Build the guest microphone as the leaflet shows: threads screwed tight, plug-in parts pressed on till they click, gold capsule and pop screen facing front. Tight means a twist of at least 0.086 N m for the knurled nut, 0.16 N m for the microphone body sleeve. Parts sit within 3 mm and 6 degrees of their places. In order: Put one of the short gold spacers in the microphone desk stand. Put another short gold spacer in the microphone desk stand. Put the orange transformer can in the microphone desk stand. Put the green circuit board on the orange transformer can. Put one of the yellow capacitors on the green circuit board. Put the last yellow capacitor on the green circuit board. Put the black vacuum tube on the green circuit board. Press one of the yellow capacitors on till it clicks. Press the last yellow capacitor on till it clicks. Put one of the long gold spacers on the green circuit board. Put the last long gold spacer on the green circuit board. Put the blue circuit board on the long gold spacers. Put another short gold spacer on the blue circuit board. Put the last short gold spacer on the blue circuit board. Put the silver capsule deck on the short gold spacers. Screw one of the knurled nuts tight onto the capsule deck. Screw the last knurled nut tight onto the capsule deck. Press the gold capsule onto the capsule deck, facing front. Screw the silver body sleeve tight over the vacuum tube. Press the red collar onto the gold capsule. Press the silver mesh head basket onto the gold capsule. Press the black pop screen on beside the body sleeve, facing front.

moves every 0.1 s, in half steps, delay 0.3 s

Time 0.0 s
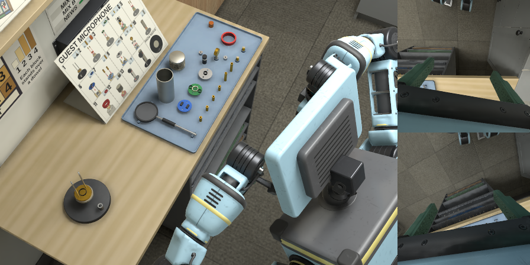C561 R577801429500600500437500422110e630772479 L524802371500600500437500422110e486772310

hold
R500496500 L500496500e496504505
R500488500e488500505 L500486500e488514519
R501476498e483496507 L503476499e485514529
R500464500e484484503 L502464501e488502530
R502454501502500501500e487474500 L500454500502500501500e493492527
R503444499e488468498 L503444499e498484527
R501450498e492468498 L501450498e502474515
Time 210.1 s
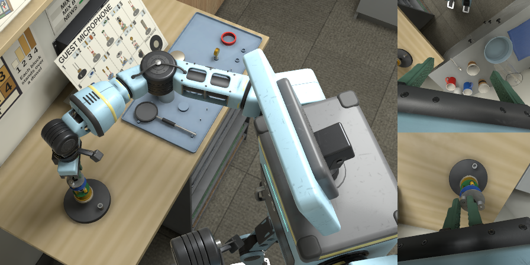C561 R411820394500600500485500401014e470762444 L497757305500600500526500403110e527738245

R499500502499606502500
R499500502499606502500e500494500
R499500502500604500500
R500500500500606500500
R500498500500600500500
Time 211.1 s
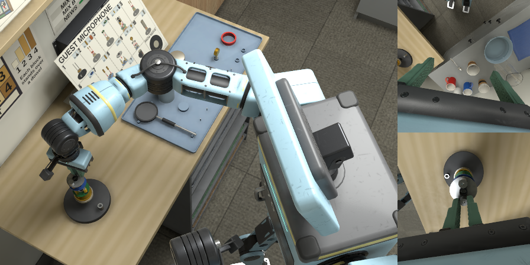C561 R411821394500600500406500534014e470760444 L496757305500600500526500403110e526738245

hold
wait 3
R500496500499500502510
R500496500499500502507
R502500501500500500500
hold
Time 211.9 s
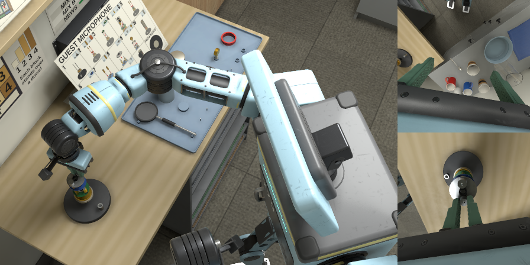C561 R411820394500600500406500534021e470760444 L496757305500600500526500403110e527738245

R500502500500476500500
R500498500500434500500
R499498502501404498500
R499500502501394498500e501500498
R498502499500394500500
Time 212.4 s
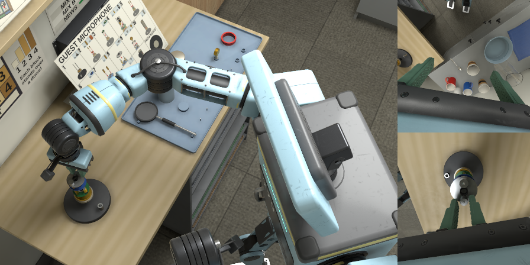C561 R411820394500600500401500513021e470761445 L496757305500600500526500403110e527738245

R498500499500394500500
R500502500501396498500
R500500500501394498500e501498498
R500498500500394500500
R500498500500394500500
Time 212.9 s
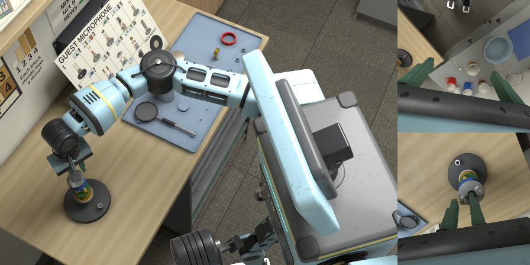C561 R411820394500600500435500424021e470762444 L497757305500600500526500403110e527738245

R500502500501394498500
R498500499501394498500e499500497
R498498499500394500500
R501500498500394500500
R501500498500394500500e501500498
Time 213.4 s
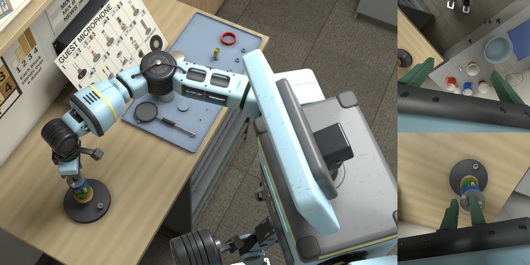C561 R410820394500600500529500404021e470762444 L496757305500600500526500403110e527738245

R500500500501394498500
R500500500501394498500
R501504498500394500500
R501500498500394500500e499498502
R500498500500394500500
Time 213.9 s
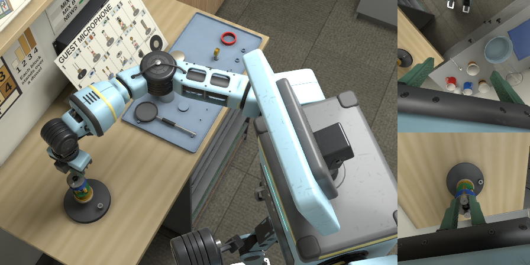C561 R410820394500600500596500472021e470763444 L497757305500600500526500403110e527738245

R500498500500394500500
R502500501500394500500e500498500
R502500501501394498500
R500500500501394498500
R500502500500394500500
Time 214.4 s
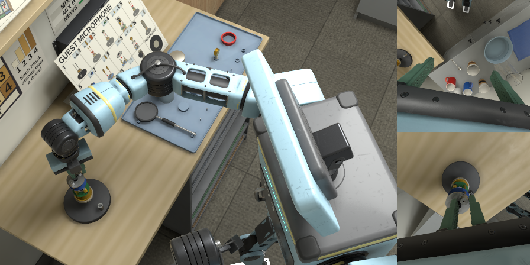C561 R411820394500600500575500566021e470763444 L497757305500600500526500403110e527738245

R500500500500394500500e501498504
R502500501500418500500
R500500500500460500500
hold
hold
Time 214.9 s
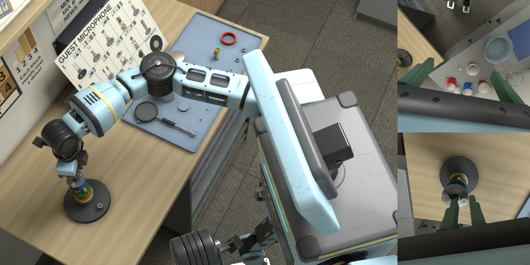C561 R411820394500600500493500600021e470763444 L496757305501600500526500403110e527738245

R500500500500500500479
hold
hold
hold
hold
hold
